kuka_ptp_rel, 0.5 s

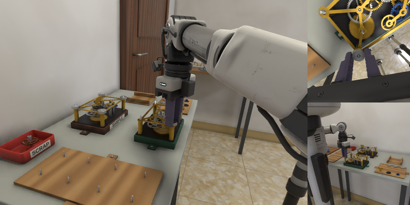R joints -77 98 70 137 70 98 141, 545 41 83, 0 0 -100, -40 -92 0, 24. Torso joints 525. Base. Camera 470 513 294, 25 -91 -33, -96 -29 6

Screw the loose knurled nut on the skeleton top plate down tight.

PTP_REL {A1 -0.17, A2 0.04, A3 0.19, A4 0.12, A5 0.19, A6 -0.31, A7 3.13}
GRIP(38.5)
SET_torso({t1 0.9})
